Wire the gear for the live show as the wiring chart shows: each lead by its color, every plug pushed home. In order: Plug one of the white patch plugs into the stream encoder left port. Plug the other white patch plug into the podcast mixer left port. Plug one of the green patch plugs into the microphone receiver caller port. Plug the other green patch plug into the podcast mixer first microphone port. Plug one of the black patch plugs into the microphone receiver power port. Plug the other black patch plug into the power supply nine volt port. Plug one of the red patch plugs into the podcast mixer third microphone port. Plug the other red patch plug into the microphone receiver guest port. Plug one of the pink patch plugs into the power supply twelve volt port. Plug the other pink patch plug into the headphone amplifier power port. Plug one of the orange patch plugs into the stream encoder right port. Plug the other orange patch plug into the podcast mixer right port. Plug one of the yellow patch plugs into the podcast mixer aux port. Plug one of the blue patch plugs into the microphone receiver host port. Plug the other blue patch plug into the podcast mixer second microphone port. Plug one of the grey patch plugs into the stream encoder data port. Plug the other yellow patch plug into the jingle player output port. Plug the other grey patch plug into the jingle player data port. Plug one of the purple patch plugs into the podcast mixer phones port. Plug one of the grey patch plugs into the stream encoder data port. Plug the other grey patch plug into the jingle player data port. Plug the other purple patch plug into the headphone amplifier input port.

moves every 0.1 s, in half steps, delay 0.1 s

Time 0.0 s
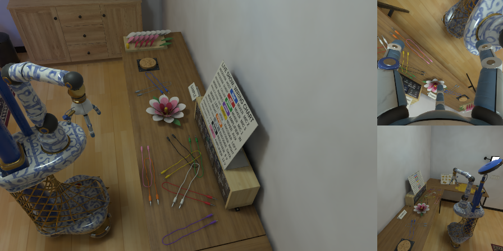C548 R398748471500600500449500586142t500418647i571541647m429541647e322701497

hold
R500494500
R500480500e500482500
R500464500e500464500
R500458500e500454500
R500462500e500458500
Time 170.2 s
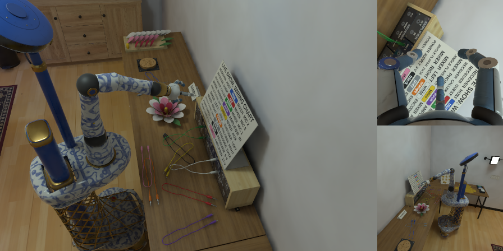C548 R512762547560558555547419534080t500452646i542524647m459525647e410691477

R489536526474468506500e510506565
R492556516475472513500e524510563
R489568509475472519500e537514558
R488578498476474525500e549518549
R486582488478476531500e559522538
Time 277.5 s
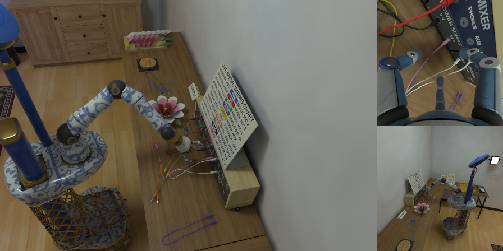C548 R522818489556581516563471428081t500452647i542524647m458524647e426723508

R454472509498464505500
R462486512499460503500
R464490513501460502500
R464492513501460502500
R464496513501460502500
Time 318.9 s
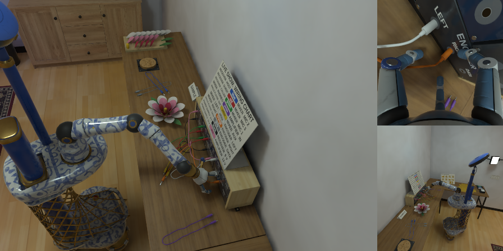C548 R550839451563577512554468422084t500451646i547527647m458524647e449750484

R435414484500502511500i495497500e470422526
R433414491498508512500t500501501i493496500
R435422499498518512500t500503502
R447446507499528509500i497498500
R461468514500536506500
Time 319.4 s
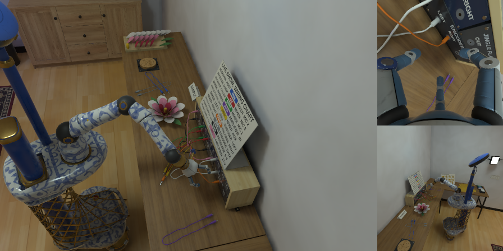C548 R533818449558581506549471418081t500451646i543525647m458524647e439731494

R471486519502538504500
R474492522501538502500
R474494522499540503500
R475494523499540503500e477510568
R477496523499538503500e477520570
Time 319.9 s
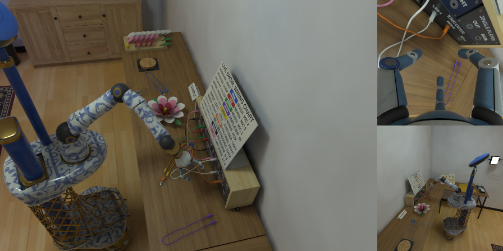C548 R525815453555583487519472406080t500452647i542524647m458524647e432729509

R476498521498538501500e479528569
R476500521500540500500
R474500522500540500500
R474502522499540503500
R476504521499538503500
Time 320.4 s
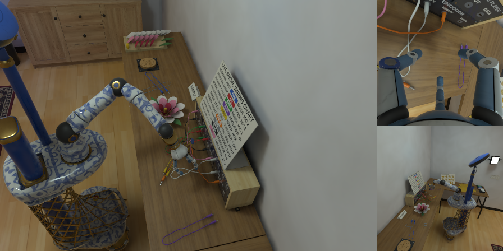C548 R519814459547583469486473405080t500452647i542524647m458524647e427737525

R476506521498538501500
R476506521498540501500
R474506522498540501500
R476510521500538500500
R476512521500538500500
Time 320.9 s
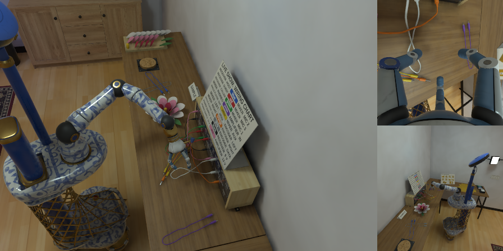C548 R512815464534582454454472416080t500452647i542524647m458524647e423751536

R476512521501538502500e499552518
R475514523499538503500
R476518521501538502500
R476518521500540500500
R476518521500538500500
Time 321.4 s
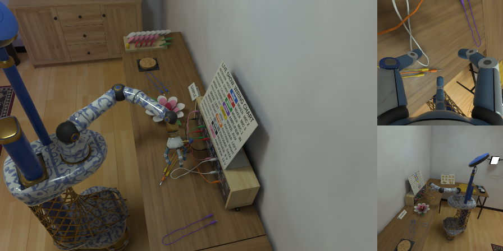C548 R505819469516583446428472436080t500452647i542524647m458524647e423762540

R474520522501538502500
R476522521501538502500
R476522521501538502500
R476522521501538502500
R474526520501538502500
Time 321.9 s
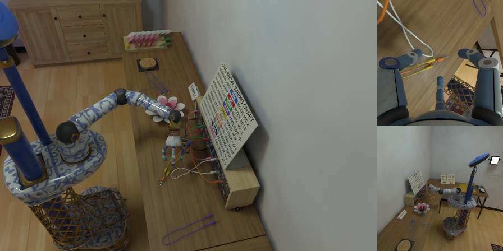C548 R498825475497583444411472464080t500452647i542524647m458524647e425768539

R474532515500538500500e513530490
R476546499500530500500
R478558483501522502500
R482554477501512502500
R489540479
